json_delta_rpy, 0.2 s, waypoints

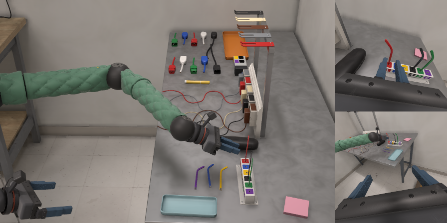R 705 -219 233, 56 72 -41, 80 -60 2, 110. L 1084 316 99, 87 26 -41, 29 -96 0, 22. Base. Camera 1311 -962 1088, -30 79 -54, 94 34 -3

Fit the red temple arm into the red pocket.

{"right": {"position": {"x": -0.1, "y": 0.0, "z": 0.1}}, "left": {"position": {"x": -36.5, "y": -10.8, "z": 25.6}, "rotation": {"roll": 0.0, "pitch": 0.1, "yaw": 0.1}, "grip": 0.56}}
